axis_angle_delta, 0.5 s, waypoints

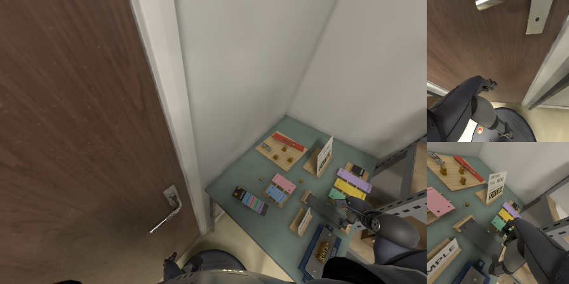R 269 -501 87, 0 0 -100, 77 -64 0, 26, tips 15 18 110, 16 75 111, 6 44 71, -10 40 64, -21 39 57. L 166 87 -5, 29 -31 -91, -40 -90 18, 96, tips 15 12 123, 21 -106 124, 4 -106 125, -13 -107 122, -28 -104 102. Base. Camera 128 -6 695, 66 -4 -75, -7 -100 0

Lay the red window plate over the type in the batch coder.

right position: 3.2 -3.0 -0.4; rotation: 0.00 0.00 -1.00 21.0; gripper: 3.3; thumb: 0.0 -0.5 -0.2; index: 0.0 0.5 0.0; middle: 0.0 0.0 0.3; ring: 0.0 0.0 0.3; little: 0.0 0.0 0.3
left position: 0.0 0.0 0.0
base: 0.0 0.0 0.0
